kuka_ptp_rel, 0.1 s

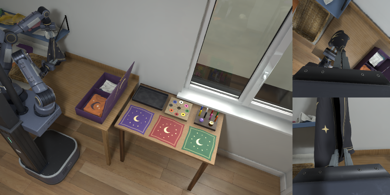R joints -69 73 -27 106 54 -63 -8, 525 115 265, 100 8 -4, 8 -100 1, 15. L joints -30 40 -9 40 -19 104 52, 550 103 512, 8 7 -99, 56 -83 -1, 2. Torso joints 571. Base. Camera -639 -1207 1564, 64 21 -74, 39 -92 7

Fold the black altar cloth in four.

R: GRIP(11.9)
L: GRIP(0.0)
